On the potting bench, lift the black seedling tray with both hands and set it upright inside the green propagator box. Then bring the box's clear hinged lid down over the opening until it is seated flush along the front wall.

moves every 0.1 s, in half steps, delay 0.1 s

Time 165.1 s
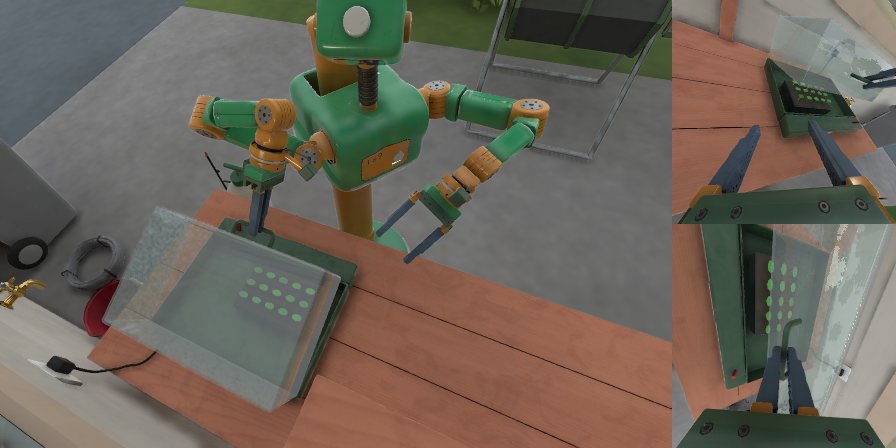C558 R445649343466584457464446424009e425617392 L513663336426550456433447552070e592641398

R520592538534504500500
R517576528527502500500
R512552519521500500500
R510534514515500500500
R509522508
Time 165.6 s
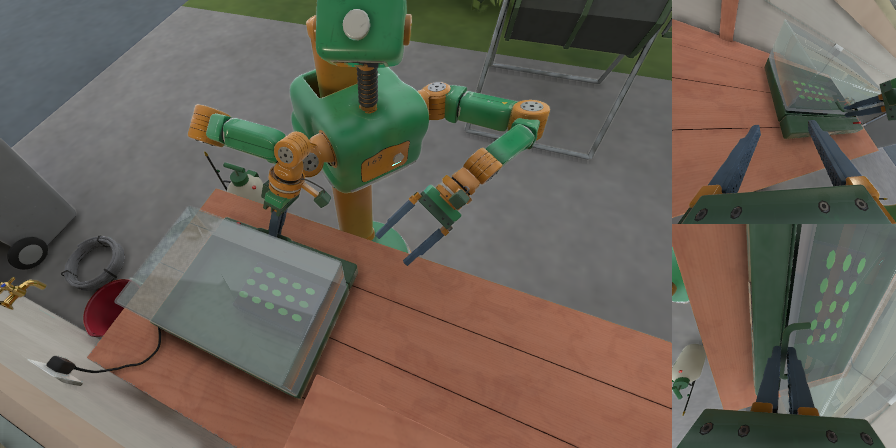C558 R448668349464591478460464416009e425617387 L513663335426550456433447552070e592641398

R509522508504498501511
R506522507
R501516502
hold
R499502502
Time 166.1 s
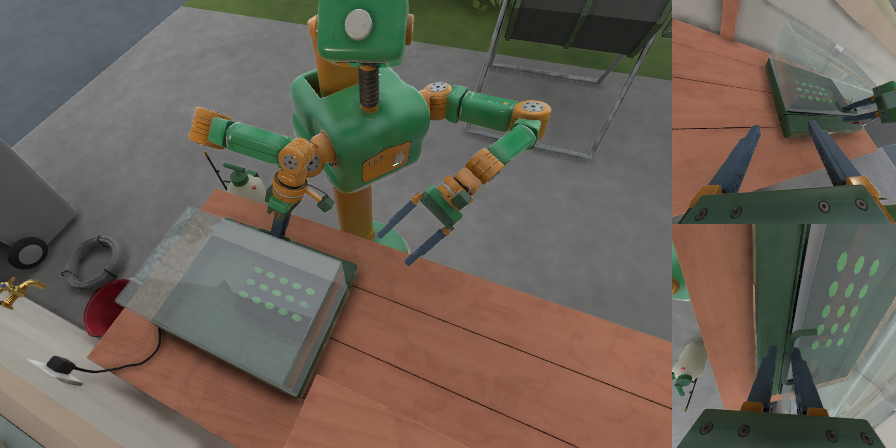C558 R449671349464591479461465415020e425617385 L514663335426550456433446552070e592641398

hold
hold
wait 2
R504486507
R509470510
R516454512500502500500
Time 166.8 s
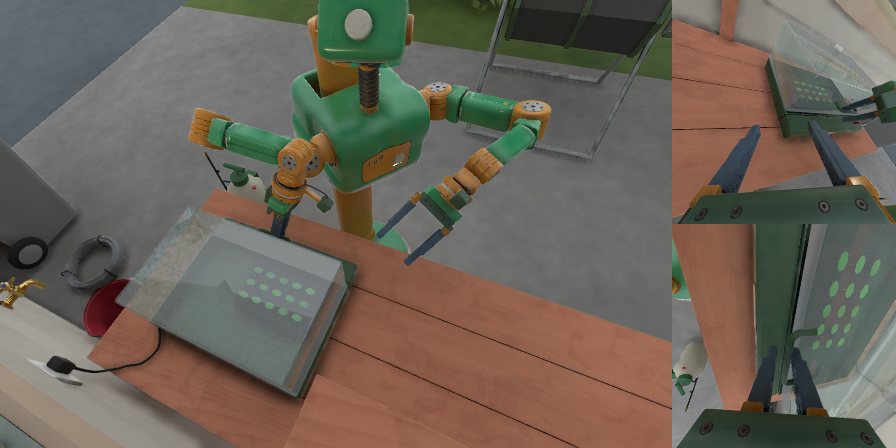C558 R449670350464591480461466415020e425617386 L514663335426550456433446552070e592641398

R521446515502502499500
R527450519506500498500
R533458528511500497530
R548466540519500492500e529474487
R562470552522500489500e529478470
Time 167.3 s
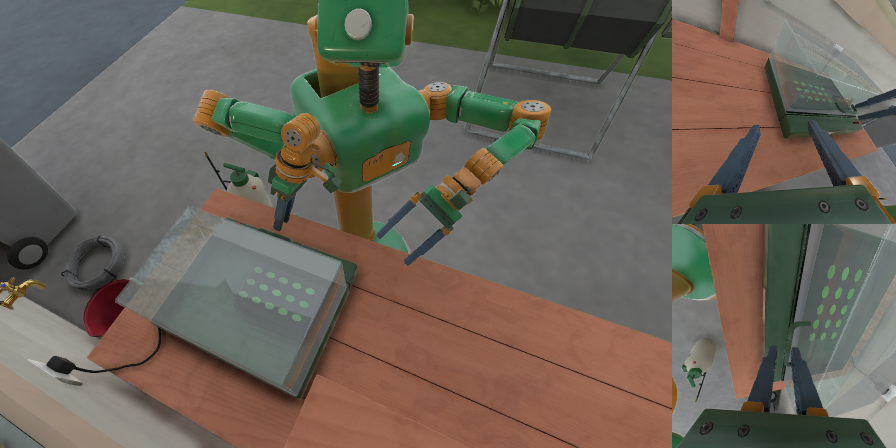C558 R455658354466592483460470413021e432610388 L514663335426550456433446552070e592641398

R570474560524502489500e533480463
R573480562524504489500e535482462
R559486549520504490500e528488469
R540492534514502492500e518496476
R518498520e508500485
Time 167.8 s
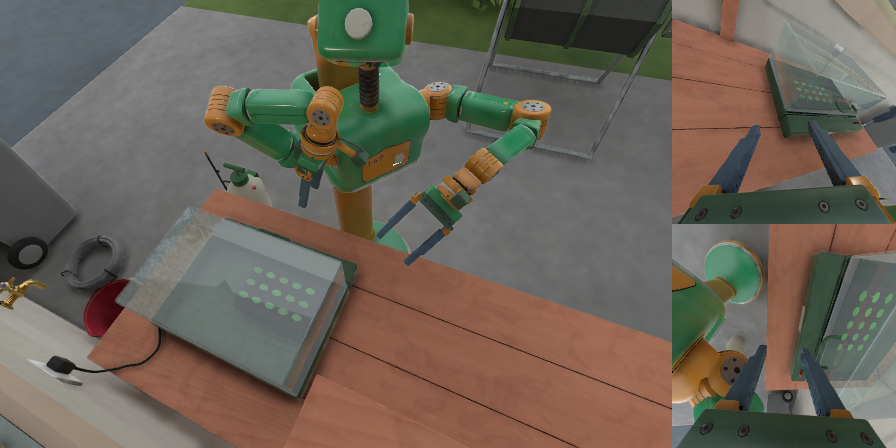C558 R472652367473596501458489410050e440605381 L514663335426550456433446552070e592641398

hold
hold
R501500502
hold
hold
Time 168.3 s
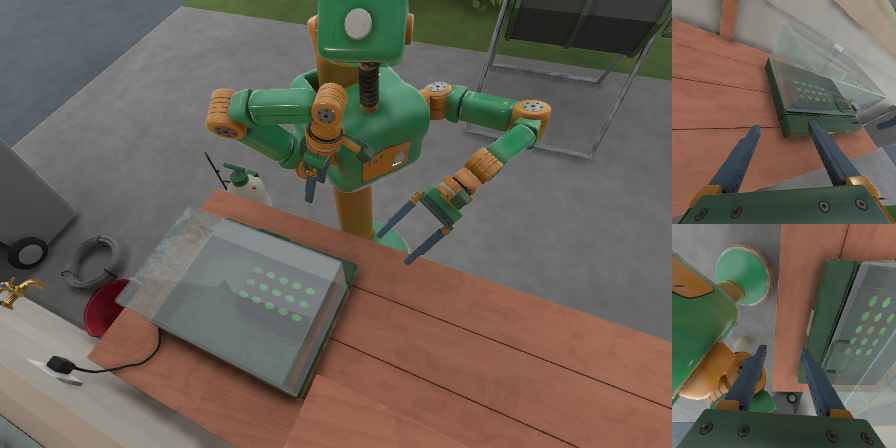C558 R474651369475597504458493409050e441605379 L514663335426550456433446552070e592641398

hold
R500502500
hold
hold
hold
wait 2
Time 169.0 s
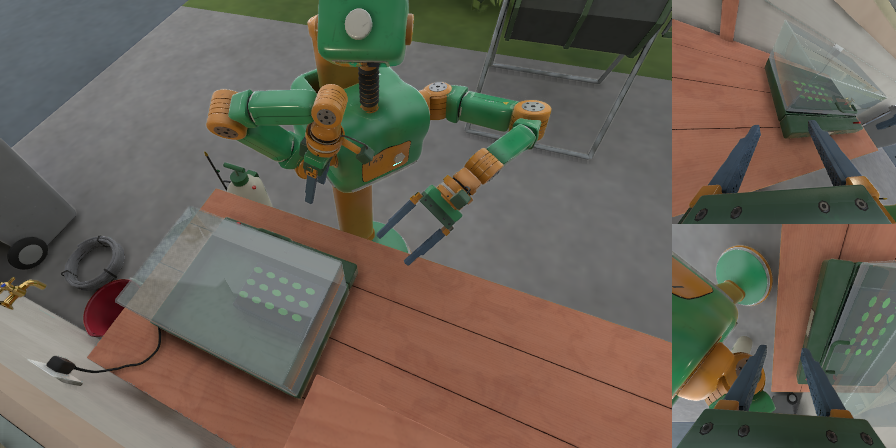C558 R474652369475597504458493409050e441605379 L514663335426550456433446552070e592641398

hold
hold
hold
hold
hold
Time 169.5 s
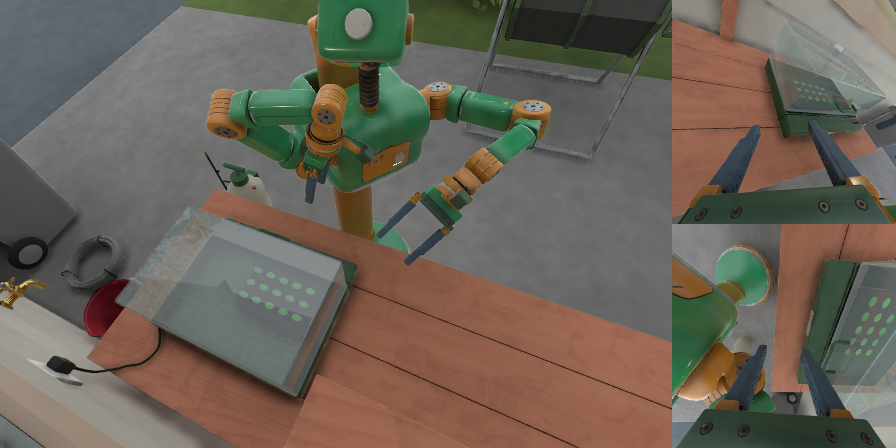C558 R474652369475597504458493409050e441605379 L514663335426550456433446552070e592641398

done
